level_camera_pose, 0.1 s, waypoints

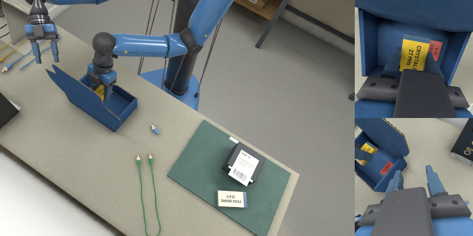R -384 783 589, 16 62 -77, -98 1 -20, 50. L -187 838 495, -16 96 -24, -83 0 55, 51. Base. Camera 1754, 12 89 43, 99 -13 0
R404696397516562423402501480050 L453710374484596476417500555051 B500500500

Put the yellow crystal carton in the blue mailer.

L453726374486597479417500555044
